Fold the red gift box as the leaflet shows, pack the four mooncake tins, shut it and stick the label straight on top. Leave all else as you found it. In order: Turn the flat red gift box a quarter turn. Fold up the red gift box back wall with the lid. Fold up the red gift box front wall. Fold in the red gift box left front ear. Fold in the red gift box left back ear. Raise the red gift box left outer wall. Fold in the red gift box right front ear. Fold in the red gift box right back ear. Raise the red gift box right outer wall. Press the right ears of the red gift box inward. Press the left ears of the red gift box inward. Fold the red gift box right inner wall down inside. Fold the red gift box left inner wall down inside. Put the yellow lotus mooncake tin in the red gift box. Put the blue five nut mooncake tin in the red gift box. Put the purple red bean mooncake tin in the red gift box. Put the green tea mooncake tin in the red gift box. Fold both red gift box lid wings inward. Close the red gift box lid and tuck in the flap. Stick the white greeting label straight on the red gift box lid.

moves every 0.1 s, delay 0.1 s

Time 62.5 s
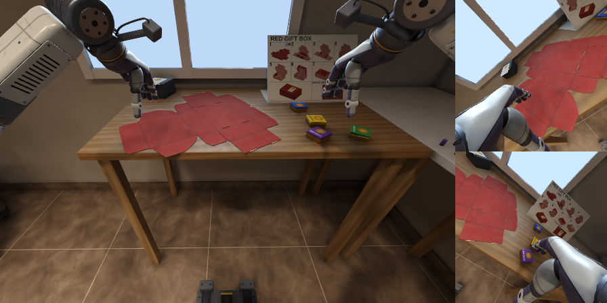C537 R567547360500600500500500600096t515488623i521606624m504606625r487607622l472604602e621543290 L448553370500600500500500400096t515512623i521394624m504394625r487393622l472396602e394548301 E500537

hold
E500509
E500529
E500550
E500556
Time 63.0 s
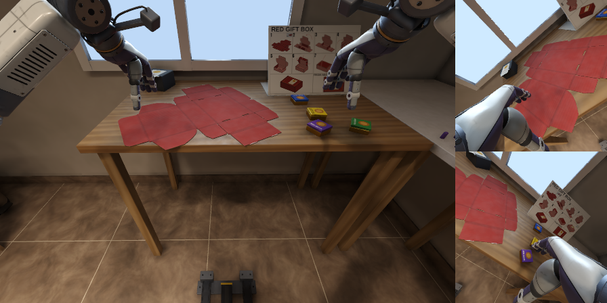C542 R567545360500600500500500600096t515488623i521606624m504606625r487607622l472604602e621541291 L448551371500600500500500400096t515512623i521394624m504394625r487393622l472396602e394547301 E500542

E500542
hold
hold
hold
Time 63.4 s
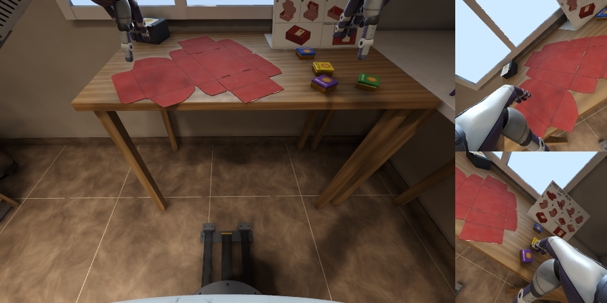C550 R567542361500600500500500600096t515488623i521606624m504606625r487607622l472604602e621539291 L448548372500600500500500400096t515512623i521394624m504394625r487393622l472396602e394544302 E500550

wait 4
R500498500 L500498500
R500494500e500494500 L500494500e500494500
R500488500e500488500 L500488500e500488500
R500483500e500483500 L500483500e499483500
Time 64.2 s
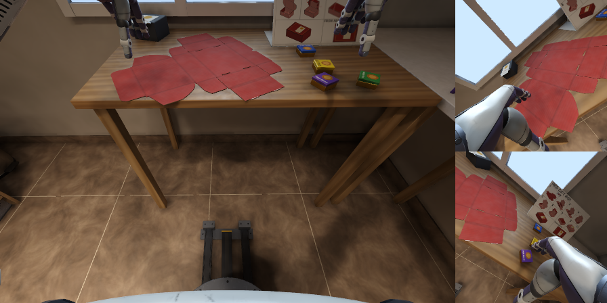C550 R568542361500600500500500600096t515488623i521606624m504606625r487607622l472604602e621538291 L448548372500600500500500400096t515512623i521394624m504394625r487393622l472396602e394544302 E500550

R500480500e500480500 L500480500e499480500
R500476500e500476500 L500476500e500476500
R500472500e499473500 L500472500e501473500
R500471500e498474501 L500471500e502474501
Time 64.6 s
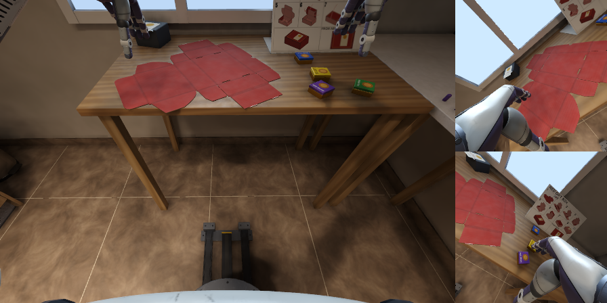C550 R568542361500600500500500600096t515488623i521606624m504606625r487607622l472604602e621537292 L448548372500600500500500400096t515512623i521394624m504394625r487393622l472396602e394542302 E500550

R500474500e499476501 L500474500e501476501
R500476500e500477500 L500476500e500477500
R500477500e500477500 L500478500e500477500
R500478500e500478500 L500478500e500478500
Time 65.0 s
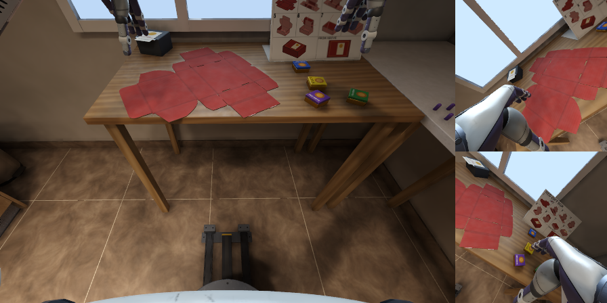C550 R568541361500600500500500600096t515488623i521606624m504606625r487607622l472604602e621538292 L448546372500600500500500400096t515512623i521394624m504394625r487393622l472396602e394543303 E500550

R500479500e500478500 L500479500e500478500
R500480500e501479500 L500479500e500479500
R500478500e501477500 L500478500e499477500
R500476500e500475500 L500476500e500475500
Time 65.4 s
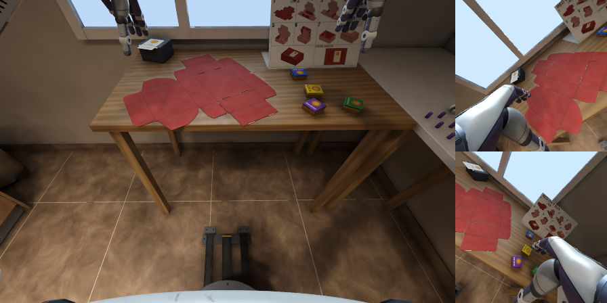C550 R568541361500600500500500600096t515488623i521606624m504606625r487607622l472604602e621538292 L448546372500600500500500400096t515512623i521394624m504394625r487393622l472396602e394543303 E500550

R500474500e500475500 L500475500e500475500
R500474500e500474500 L500474500e500474500
R500474500e500474500 L500474500e500474500
R500475500e500474500 L500474500e500474500
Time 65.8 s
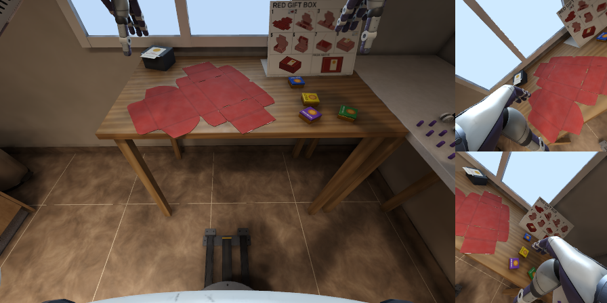C550 R568541361500600500500500600096t515488623i521606624m504606625r487607622l472604602e621538292 L448546372500600500500500400096t515512623i521394624m504394625r487393622l472396602e394543303 E500550

R500475500e500475500 L500475500e500475500
R500475500e500475500 L500475500e500475500
R500476500e500476500 L500476500e500476500
R500477500e500476500 L500476500e500476500
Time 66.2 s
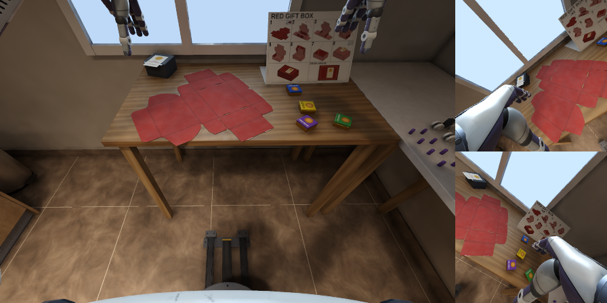C550 R568541361500600500500500600096t515488623i521606624m504606625r487607622l472604602e621538292 L448546372500600500500500400096t515512623i521394624m504394625r487393622l472396602e394543303 E500550

R500476500e500476500 L500476500e500476500
R500476500e500476500 L500476500e500476500
R500476500e500476500 L500476500e500476500
R500477500e500477500 L500477500e500477500
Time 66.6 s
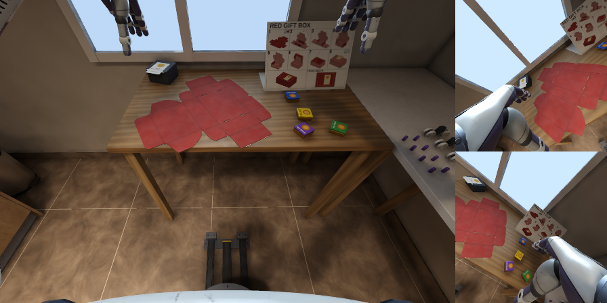C550 R568541361500600500500500600096t515488623i521606624m504606625r487607622l472604602e621538292 L448546372500600500500500400096t515512623i521394624m504394625r487393622l472396602e394543303 E500550

R500477500e500477500 L500478500e500477500
R500477500e500477500 L500478500e500477500
R500480500e501478499 L500480500e499478500
R500484500e502481499 L500484500e498481499
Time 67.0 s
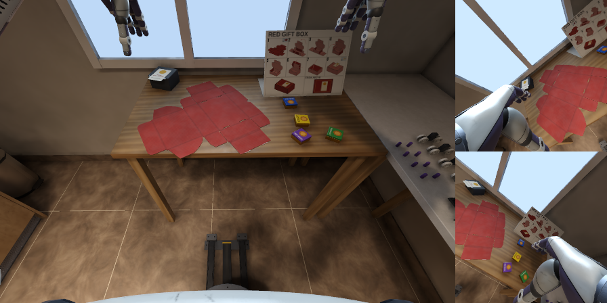C550 R568541361500600500500500600096t515488623i521606624m504606625r487607622l472604602e621537292 L448546372500600500500500400096t515512623i521394624m504394625r487393622l472396602e394542303 E500550

R500489500e502486499 L500489500e498486499
L500493500
R500498500
hold
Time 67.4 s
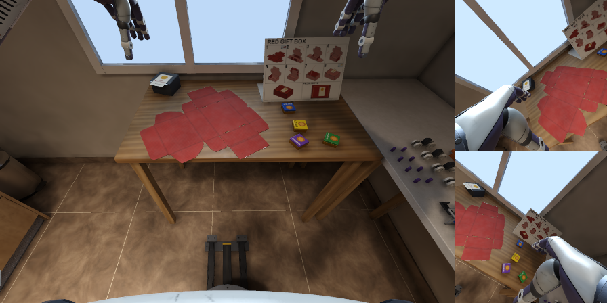C550 R567543361500600500500500600096t515488623i521606624m504606625r487607622l472604602e621539292 L448549372500600500500500400096t515512623i521394624m504394625r487393622l472396602e393544302 E500550

hold
hold
hold
B503500500
L500500500 B512500501
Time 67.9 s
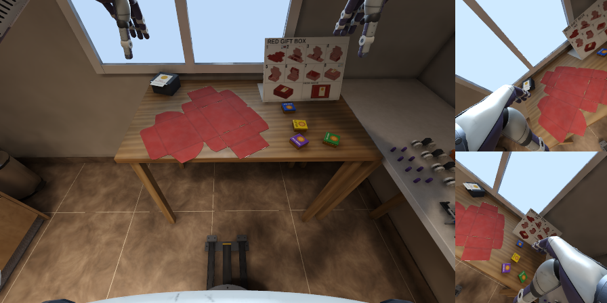C550 R568543361500600500500500600096t515488623i521606624m504606625r487607622l472604602e621539292 L448548372500600500500500400096t515512623i521394624m504394625r487393622l472396602e394544303 E500550

B524500502
B537500503
B547501504
B556501505
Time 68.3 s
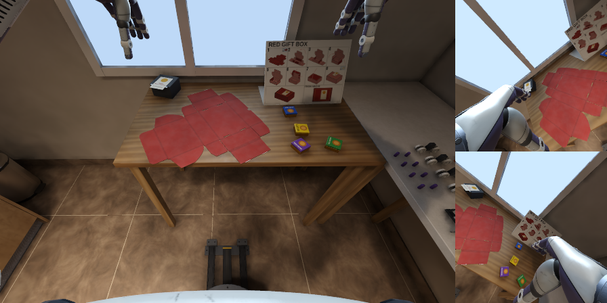C550 R568542361500600501500499600096t515488623i521606624m504606625r487607622l472604602e621539293 L448548372500600501500501400096t515512623i521394624m504394625r487393622l472396602e393544304 E500550

B562500506
B567500506
B568500506
B567499506
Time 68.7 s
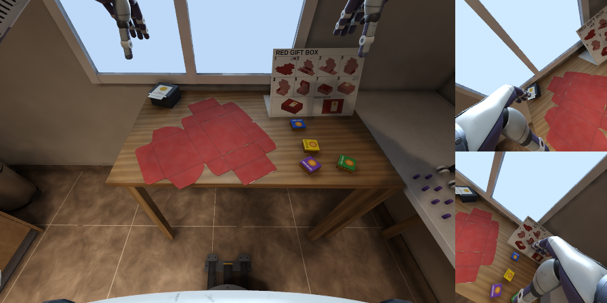C550 R568542361500600500500500600096t515488623i521606624m504606625r487607622l472604602e621539292 L448548372500600500500500400096t515512623i521394624m504394625r487393622l472396602e394544303 E500550

B565499506
B559499506
B551499505
B542499504
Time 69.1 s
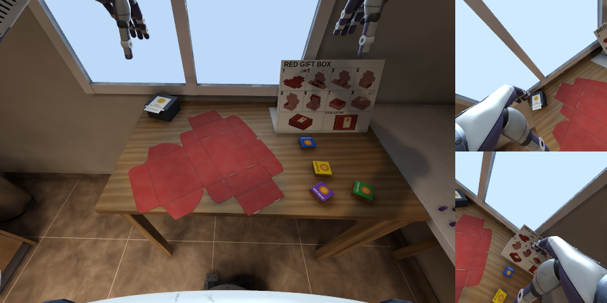C550 R568543361500600500500500600096t515488623i521606624m504606625r487607622l472604602e621539291 L448548372500600500500500400096t515512623i521394624m504394625r487393622l472396602e394544301 E500550

B531499503
B519499502
hold
hold
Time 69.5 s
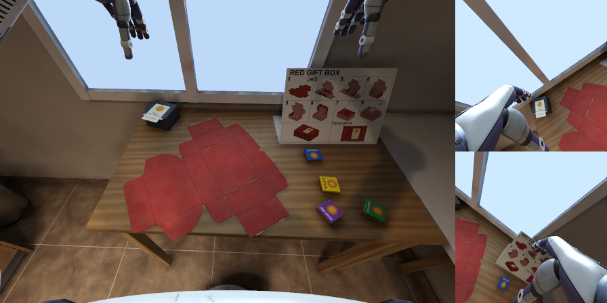C550 R568543361500600499500501600096t515488623i521606624m504606625r487607622l472604602e621539290 L448549372500600500500500400096t515512623i521394624m504394625r487393622l472396602e394544301 E500550

hold
hold
hold
hold
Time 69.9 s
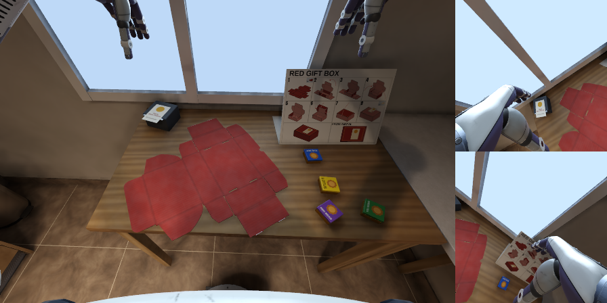C550 R568542361500600500500500600096t515488623i521606624m504606625r487607622l472604602e621539292 L448548372500600500500500400096t515512623i521394624m504394625r487393622l472396602e394544303 E500550

hold
hold
hold
hold
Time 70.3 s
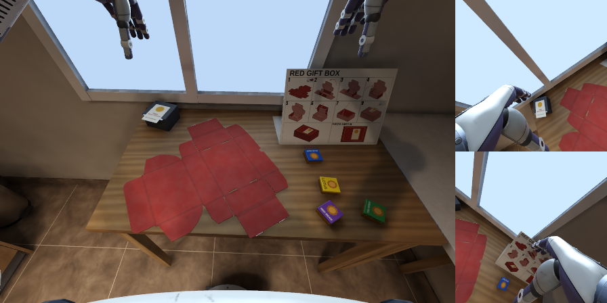C550 R568543361500600500500500600096t515488623i521606624m504606625r487607622l472604602e621539291 L448548372500600500500500400096t515512623i521394624m504394625r487393622l472396602e394544302 E500550

hold
hold
R498501500500500501500
R494502499499499503500
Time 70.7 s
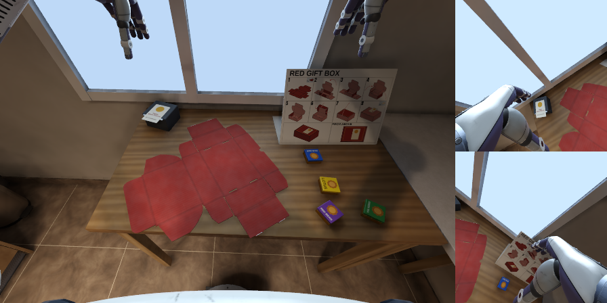C550 R568542361500600500500500600096t515488623i521606624m504606625r487607622l472604602e621539291 L448548372500600500500500400096t515512623i521394624m504394625r487393622l472396602e394544302 E500550

R489504499499499507500
R483505499498498511500
R477507497497498515500
R471507495495498519500
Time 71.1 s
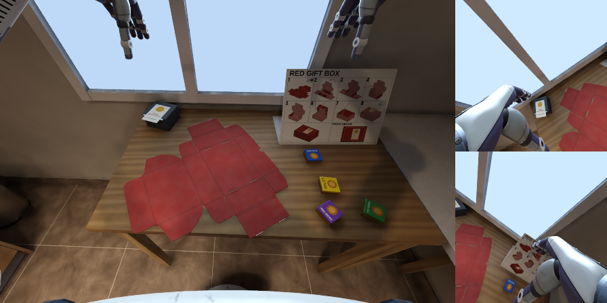C550 R563544361492600498498501600096t515488623i521606624m504606625r487607622l472604602e621540292 L448548372500600500500500400096t515512623i521394624m504394625r487393622l472396602e394544302 E500550

R466507493493498523500e498518506
R462504491491498527500e498524507
R459502488489498530500e498525506
R458497485487498534500e499525504
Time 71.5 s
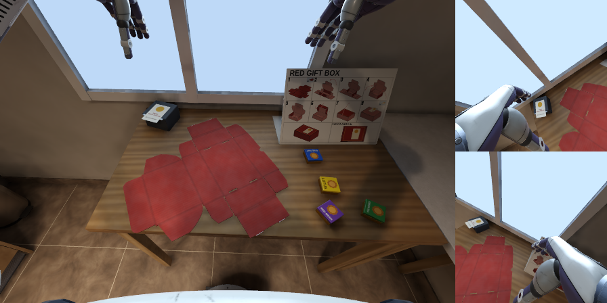C550 R550546358464593490494509599096t515488623i521606624m504606625r487607622l472604602e621547294 L448548372500600500500500400096t515512623i521394624m504394625r487393622l472396602e394544302 E500550

R461492482483499536500e500529503
R465484480480500539500e499532502 Le500498500
R470478478475500542500e499535500
R477471479472500544500e499539497
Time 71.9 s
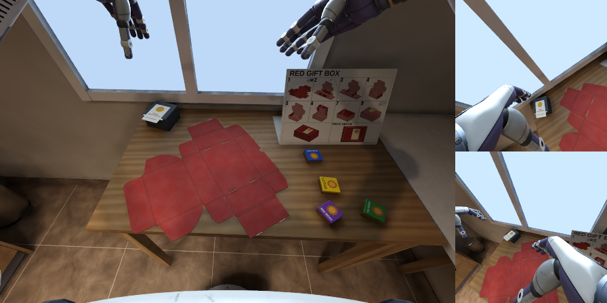C550 R533542351428563472485525596096t515488623i521606624m504606625r487607622l472604602e620557295 L448548372500600500500500400096t515512623i521394624m504394625r487393622l472396602e394544302 E500550

R487465482468500546500e499538495
R500460486464500546500e499539492
R509463490461498546500e498544489
R511470498460495546500e494546489
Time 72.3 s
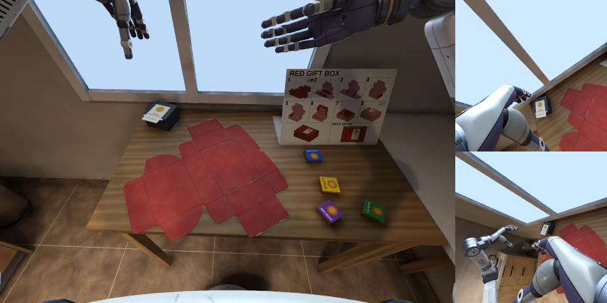C550 R526527343408498460464547581096t515488623i521606624m504606625r487607622l472604602e620572293 L448548372500600500500500400096t515512623i521394624m504394625r487393622l472396602e394544302 E500550

R513477507457494548500e493543488
R518480518454495547500e496536486
R525486527449495546500e498531484
R532498536446495545500e498528483
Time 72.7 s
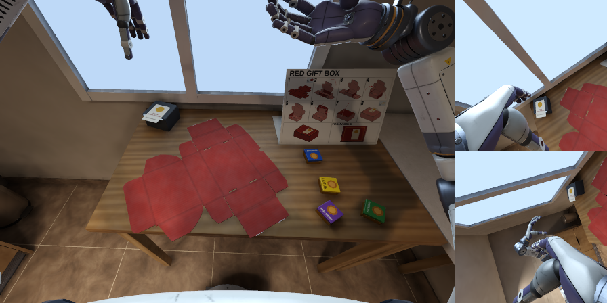C550 R533513345435428478428550548096t515488623i521606624m504606625r487607622l472604602e618587289 L448548372500600500500500400096t515512623i521394624m504394625r487393622l472396602e393544302 E500550

R535516543443494544500e498527481
R535534547442494542500e499525480
R532552546441494541500e499524479
R526569542441494539500
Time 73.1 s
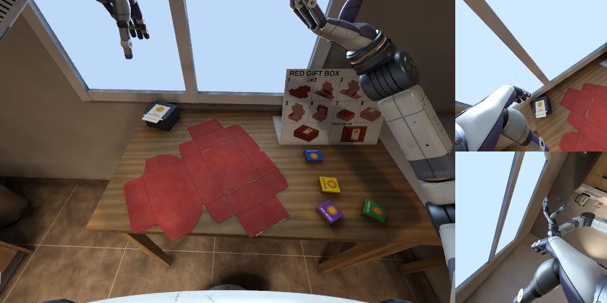C550 R548516363485409540403522513096t515488623i521606624m504606625r487607622l472604602e618597282 L448548372500600500500500400096t515512623i521394624m504394625r487393622l472396602e393544302 E500550

R519582534441494537500
R512592523442495535500e499519478
R504598510442496532500e498518477
R497601497444496529500e498517478
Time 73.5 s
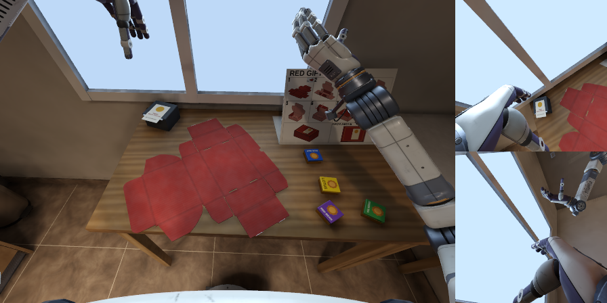C550 R557547379513464593403478505096t515488623i521606624m504606625r487607622l472604602e618605274 L448548372500600500500500400096t515512623i521394624m504394625r487393622l472396602e394544302 E500550

R491598484446496526500e499514478
R487593473448497523500e499513479
R483584463451497520500e499510481
R482575456454498517500e500509482
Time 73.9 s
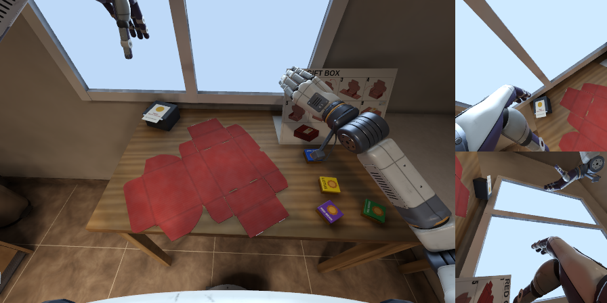C550 R554588374508539592414455526096t515488623i521606624m504606625r487607622l472604602e617611265 L448548372500600500500500400096t515512623i521394624m504394625r487393622l472396602e394544302 E500550

R482564452458498514500e500507483
R484553451462498512500e500506485
R485544452466498510500e500505486
R488536455470498508500e500504488
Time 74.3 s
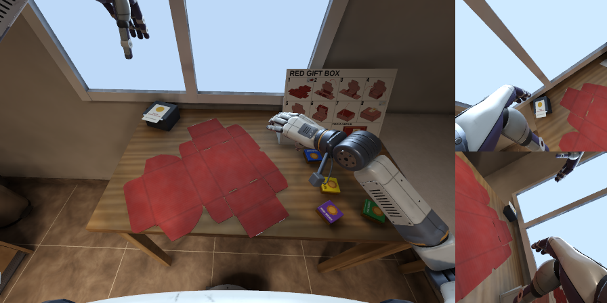C550 R547616355493582556422460549096t515488623i521606624m504606625r487607622l472604602e617614258 L448548372500600500500500400096t515512623i521394624m504394625r487393622l472396602e394544302 E500550

R490527460475498506500e500502490
R492520466479498504500e500502492
R494514473484498503500e499502494
R496510481489499502500
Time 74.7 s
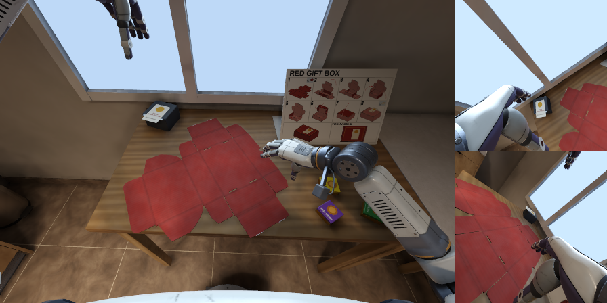C550 R543628338484596524424473559096t515488623i521606624m504606625r487607622l472604602e617616253 L448548372500600500500500400096t515512623i521394624m504394625r487393622l472396602e394544302 E500550

R497505490494499501500
R499502496
hold
hold
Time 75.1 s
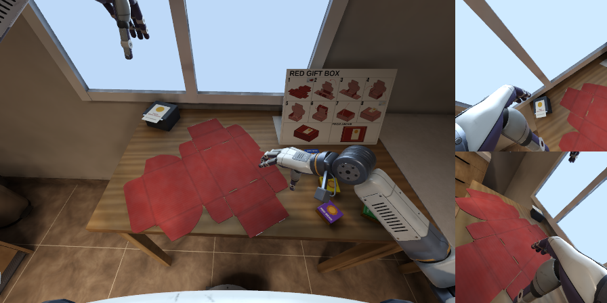C550 R541631332482597514423477560096t515488623i521606624m504606625r487607622l472604602e617616252 L448548372500600500500500400096t515512623i521394624m504394625r487393622l472396602e393544302 E500550

hold
R500502500t500508501i500493501m500492500r500492500l500494503 L503520507501503500500t500492501i500507501m500508500r500508500l500506503
R500505500t500512501i500488501m500488500r500488500l500491505 L506541514503506499500t500489501i500512501m500512500r500512500l500509505
R500508500t500512501i500487501m500488500r500488500 L508556518503508499500t500488501i500513501m500512500r500512500
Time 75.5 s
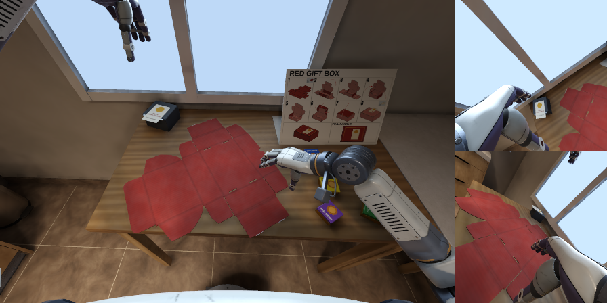C550 R541631332482597514423477560095t515492624i521601625m504602625r488603622l472601604e617616252 L449552373500600501498501400095t515508624i521399625m504398625r488397622l472399604e393545303 E500550

R500508501t500512500i500488500m500488500r500488500l501494503 L507556519504509499500t500488500i500512500m500512500r500512500l500506503
R500508500t500512500i500489500m500488500r500488500l501492503 L508556518504509499500t500488500i500511500m500512500r500512500l501508503
R500507500t500513500i500489500m500488500r500488500l501490502 L508555518504509499500t500487500i500511500m500512500r500512500l501510502
R500507500t500505500i500499500m500499500r500494500 L508555517504508499500t500495500i500501500m500501500r500506500e497525496
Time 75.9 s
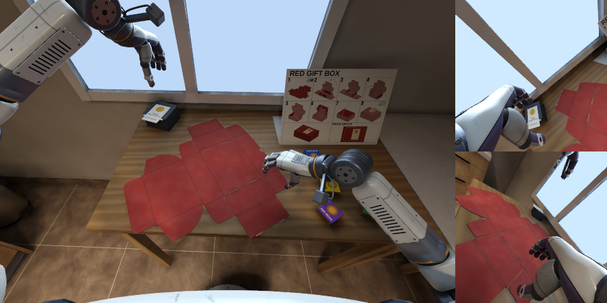C550 R541634332482597514423477560064t515507624i521586626m504587625r488587622l473592608e617617251 L452574380502600506487506401064t515493624i521414626m504413625r488413622l472408608e391557301 E500550

R500507500t501514499i500494500m500497500r500495500l500493500 L508555518504508499500t500485499i500506500m500503500r500505500l500507500
R500507500t500502500i500498500r500498500 L507555518504509498500t500498500i500502500
R500507500t500512499i500491499m500494499 L508555518504509498500t501488499i500509499m500506499
R500508500t499496500i500499500m500497500 L508556518504509499500t500504500i500501500m500503500
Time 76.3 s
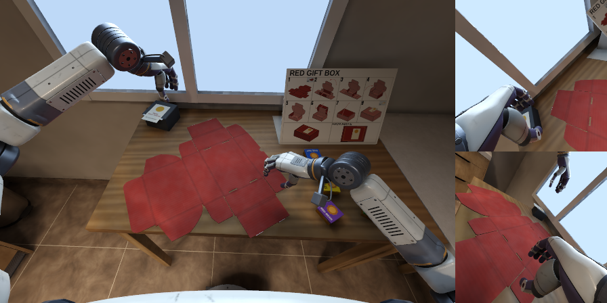C550 R541636332482597514423477560049t516517624i521580626m504583625r488581622l473582609e617617250 L455594388504599510475511404049t515483624i521420626m504417625r488419622l473418609e391567300 E500550

R500508500m500498500 L508555517504508499500
R500507500 L507555518504508499500
R500507500 L507555517504508499500
R500507500 L507555517504508499500e514521503
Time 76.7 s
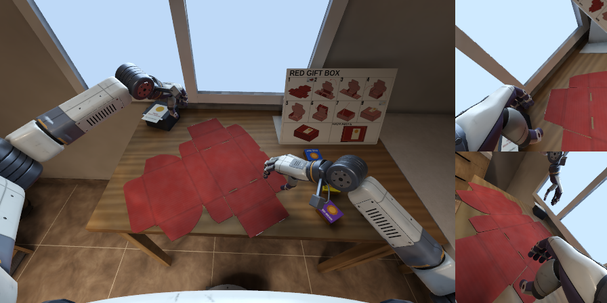C550 R541639332482597514423477560050t515514624i521579626m504580625r488581622l473582609e616618249 L458616395507599514465516408050t515485624i521421626m504420625r488420622l473418609e394577300 E500550

R500507500 L508556517504509499500
R500507500 L507555518504509499500
R500507500 L507552516504508499500
L504535511503505499500
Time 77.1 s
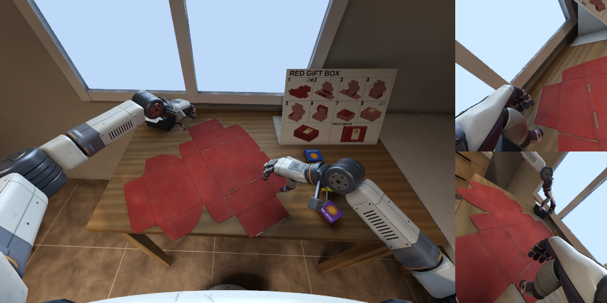C550 R541642332482597514423477560051t515514624i521579626m504580625r488581622l473582609e616618248 L461637401510598518454520413050t515486624i521421626m504420625r488420622l473418609e401586302 E500550

R500502500
L500501501
hold
hold
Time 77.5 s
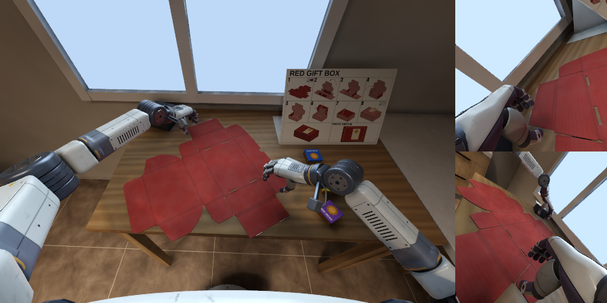C550 R541643332482597514423477560051t515514624i521579626m504580625r488581622l473582609e616619248 L462643403511597519452522415050t515486624i521421626m504420625r488420622l473418609e405590303 E500550

hold
Le504512496
L500499500e508521493
Le512526492
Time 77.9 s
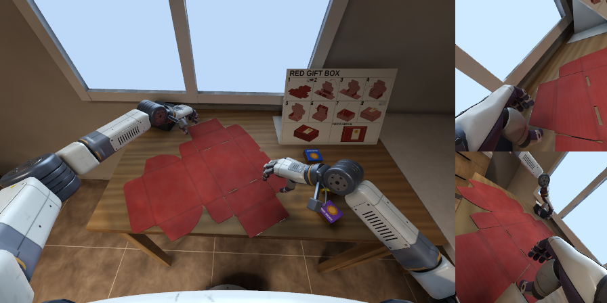C550 R541643332482597514423477560051t515514624i521579626m504580625r488581622l473582609e616619247 L462643403511597519452522415050t515486624i521421626m504420625r488420622l473418609e405591302 E500550

Le513524492
Le515524493
Le517523493
Le519522493
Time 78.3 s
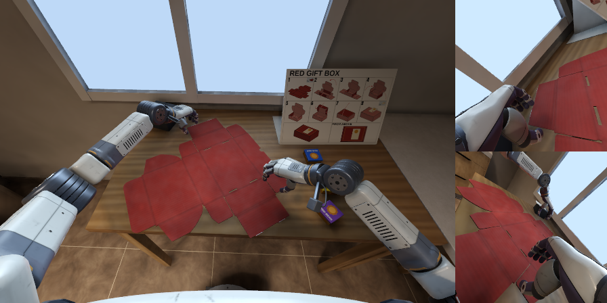C550 R541643332482597514423477560051t515514624i521579626m504580625r488581622l473582609e616618248 L462643403511597519452522415050t515486624i521421626m504420625r488420622l473418609e410601299 E500550

Le521521494
Le523520494
Le525519495
Le526517495
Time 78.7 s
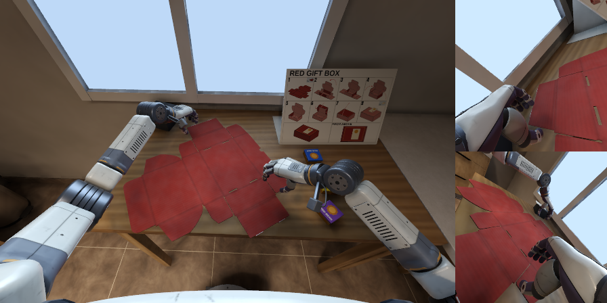C550 R541643332482597514423477560051t515514624i521579626m504580625r488581622l473582609e616619248 L462643403511597519452522415050t515486624i521421626m504420625r488420622l473418609e418609297 E500550

Le525514496
hold
hold
hold
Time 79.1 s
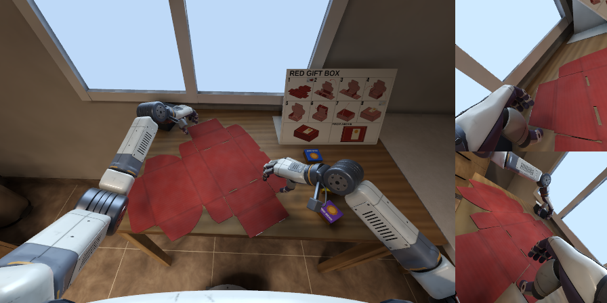C550 R541643332482597514423477560051t515514624i521579626m504580625r488581622l473582609e615619248 L461643403511597519452522415050t515486624i521421626m504420625r488420622l473418609e426614296 E500550

R500508500 L500508500
R500516500 L500516500
R500520500 L501520499
R500516501 L501516500
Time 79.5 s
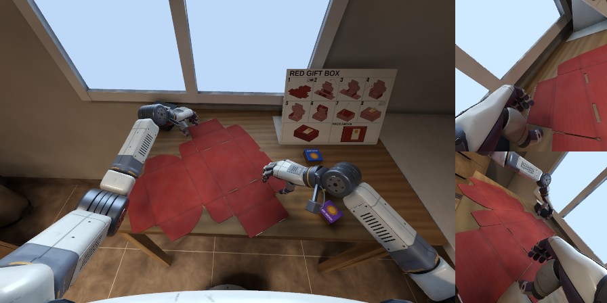C550 R541647332482597514423477560051t515514624i521579626m504580625r488581622l473582609e615619247 L462647403511597519452522415050t515486624i521421626m504420625r488420622l473418609e427615295 E500550

R500513501 L500513500
R500511500 L499511500
L500507500
hold
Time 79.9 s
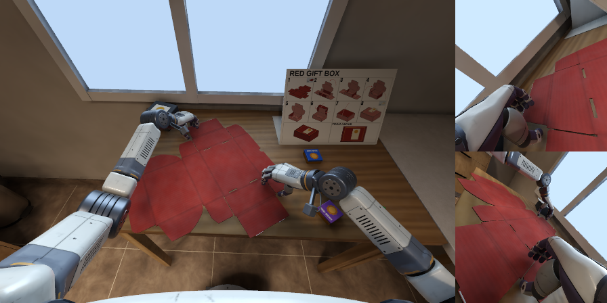C550 R541651333482597514423477560050t514515624i521579626m504580625r488581622l473582609e614620246 L462651404511597520452523415050t515485624i521421626m504420625r488420622l473418609e428616295 E500550

hold
Rt502498501 Lt500502501
hold
R498504501t502498501 L502504500
R494502502t502497501 L505503499t501502501
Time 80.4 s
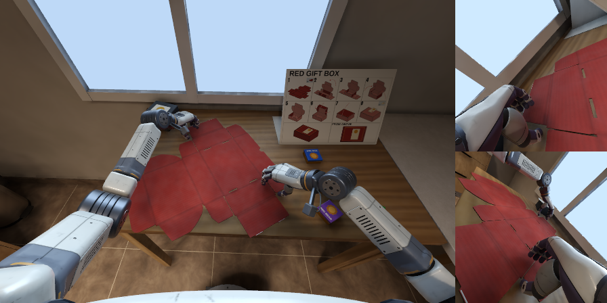C550 R541651333483597514423478560049t514515624i521579626m504580625r488581622l473582609e614620247 L462651404511597519452522415050t515485624i521421626m504420625r488420622l473418609e428615296 E500550

R491501497 L510502499
R489502487500499501500 L513502500
R487502476500498501500 L517502501t503501500e503499502
R485502468500497501500 L519502502t504501500e503497504
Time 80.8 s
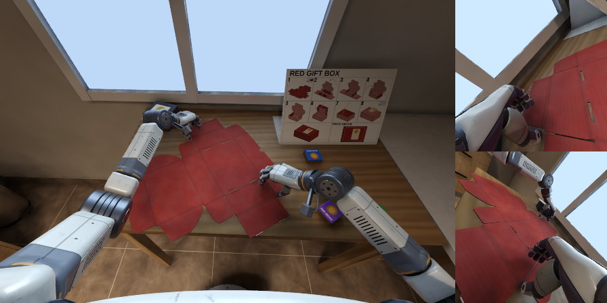C550 R539650331483597514423478560052t514513625i521579626m504580625r488581622l473582609e613621246 L464650403511598519452522415051t513487625i521421626m504420625r488420622l473418609e429616295 E500550

R482502464500497500500t503499500 L522503502t504500500e506497504
R480502462499496500500e496503477 L523502501501501500500
R479502462499495501500t504499500e495504478 L525503499t503499500
R478502464499494501500 L525503498500502499500
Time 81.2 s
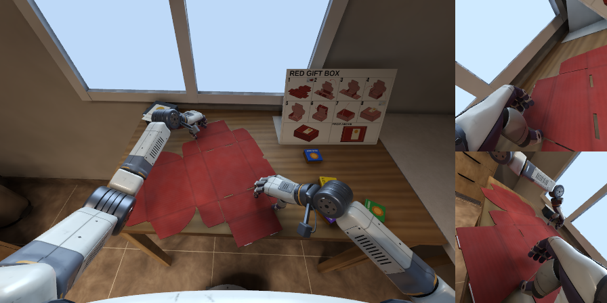C550 R533651319482598514421478557051t514514625i521579626m504580625r488581622l473582609e613622238 L472651404511597519451522415052t514488625i521421626m504420625r488420622l473418609e431615297 E500550

R479502468500495501500 L523503498500502499500t503499499
R479502472500495500500 L521502498
R484502479 L515502498500501500500t503499500
R491501488499498500500 L509502498
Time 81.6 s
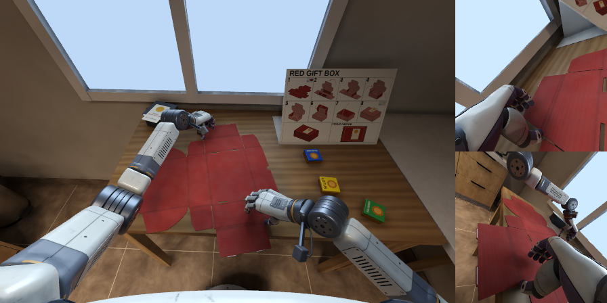C550 R525651307481597512417478551051t515514624i521579626m504580625r488581622l473582609e611623232 L480651403511597519450522417051t515486624i521421626m504420625r488420622l473418609e435615297 E500550

R497501496499499501500
hold
Rt501499500
R500499500 L501500500t502501500
